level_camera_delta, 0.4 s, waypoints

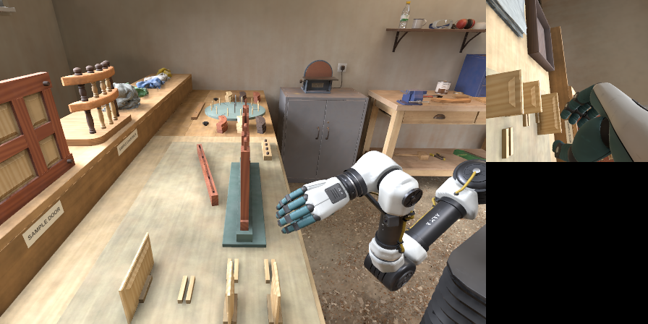R 110 395 488, -67 70 24, -58 -31 -75, 32, tips 15 23 124, 21 70 125, 4 71 125, -12 71 121, -27 73 109. Base. Camera 598, 0 44 90, 100 -1 0

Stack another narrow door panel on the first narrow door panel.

R485527463470535465501t500500500i500500500m500499500r500500500l500500500 B500500500
